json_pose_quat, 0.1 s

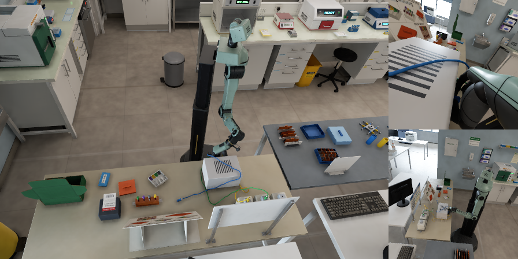R 70 -410 50, 5 -30 -95, -99 -16 0, 0, tips 19 43 128, 26 70 130, 8 54 76, -13 52 67. Base. Camera -33 -1465 1571, -6 66 -75, 99 16 6
{"arm": {"position": [0.070, -0.410, 0.050], "rotation": [0.100, 0.754, -0.639, 0.119], "gripper": 0.000, "thumb": [0.019, 0.043, 0.128], "index": [0.026, 0.070, 0.130], "middle": [0.008, 0.054, 0.076], "ring": [-0.013, 0.052, 0.067]}, "base": [0.000, 0.000, 0.000]}

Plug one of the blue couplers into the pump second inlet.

{"arm": {"position": [0.076, -0.420, 0.049], "rotation": [0.102, 0.746, -0.647, 0.117], "thumb": [0.025, 0.061, 0.119], "index": [0.028, 0.052, 0.120]}}
